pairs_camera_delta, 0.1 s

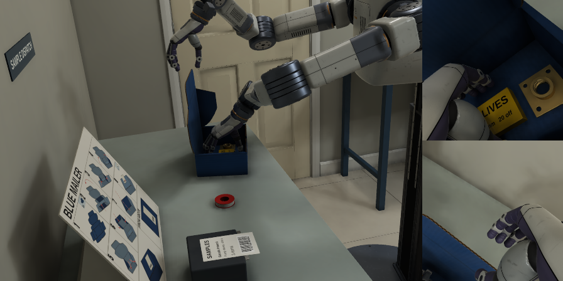R -74 -232 1393, 13 92 38, -99 14 0, 47, tips 15 16 124, 21 77 125, 4 78 125, -12 78 122, -27 81 109. L 47 42 1486, 11 92 38, 99 -8 -10, 90, tips 15 6 125, 21 -99 126, 4 -99 126, -13 -99 122, -27 -97 106. Base. Camera 1440, -9 -92 -39

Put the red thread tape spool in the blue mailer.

R: grip=+1 thumb thumb_x=+0 thumb_y=+0 thumb_z=+0 middle middle_x=+0 middle_y=-1 middle_z=+0 ring ring_x=+0 ring_y=+0 ring_z=+0 little little_x=+0 little_y=+0 little_z=+0 | L: position x=-2 y=-17 z=-7 grip=-1 thumb thumb_x=+0 thumb_y=+1 thumb_z=+0 index index_x=+0 index_y=+1 index_z=+0 middle middle_x=+0 middle_y=+1 middle_z=+0 ring ring_x=+0 ring_y=+0 ring_z=+0 little little_x=+0 little_y=-2 little_z=-1 | base forward=+0 left=+0 turn_left=+0.0
